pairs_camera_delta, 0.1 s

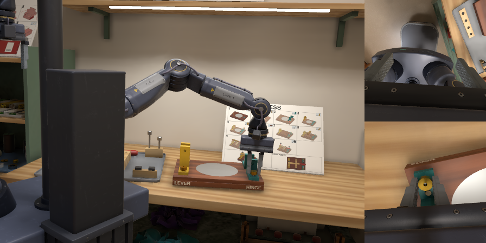R 254 173 1197, -6 99 16, -98 -9 16, 24. L -530 -170 1007, -4 98 17, 61 -11 78, 110. Base. Camera 436, 4 -98 -17

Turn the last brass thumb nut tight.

R: position x=+1 y=-1 z=+0 rotation rx=-1.3 ry=+26.1 rz=+4.2 grip=-24 | L: position x=+0 y=+0 z=+0 rotation rx=-0.1 ry=+0.0 rz=-0.1 | base forward=+0 left=+0 turn_left=+0.0
